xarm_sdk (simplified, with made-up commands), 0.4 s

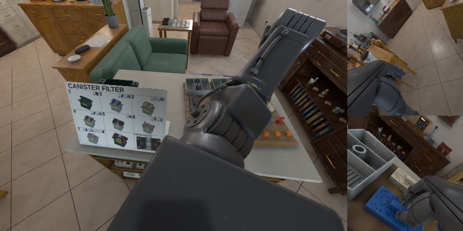R -84 -751 874, 4 -9 -99, -89 -46 0, 8, tips 12 28 104, 20 48 106, 5 49 105, -9 33 55, -18 33 49. L 514 242 1244, 0 0 -100, -100 0 0, 81, tips 13 10 103, 18 -89 104, 3 -90 105, -11 -90 102, -24 -88 86. Base. Head -63 52. Camera 85 -69 1404, 28 -55 -78, -89 -45 0
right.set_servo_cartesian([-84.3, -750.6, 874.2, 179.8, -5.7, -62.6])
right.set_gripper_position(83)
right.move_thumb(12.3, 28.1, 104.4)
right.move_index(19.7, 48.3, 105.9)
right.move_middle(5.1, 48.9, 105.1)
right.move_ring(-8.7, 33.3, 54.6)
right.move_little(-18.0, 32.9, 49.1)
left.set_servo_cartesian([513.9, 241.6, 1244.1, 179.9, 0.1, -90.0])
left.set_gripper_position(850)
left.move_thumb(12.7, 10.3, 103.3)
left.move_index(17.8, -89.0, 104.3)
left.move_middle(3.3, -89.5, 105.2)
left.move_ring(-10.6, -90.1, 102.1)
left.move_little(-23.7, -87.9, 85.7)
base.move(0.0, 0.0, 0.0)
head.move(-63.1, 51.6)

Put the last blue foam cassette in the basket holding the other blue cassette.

right.set_servo_cartesian([-84.0, -750.8, 885.2, 179.8, -5.7, -62.6])
right.set_gripper_position(0)
right.move_thumb(14.1, 46.3, 98.0)
right.move_index(17.7, 38.3, 101.8)
right.move_middle(4.9, 40.9, 101.0)
right.move_ring(-8.7, 33.3, 51.6)
right.move_little(-17.1, 33.9, 46.4)
left.set_servo_cartesian([513.7, 241.8, 1244.1, 179.9, 0.0, -90.0])
head.move(-63.0, 51.6)
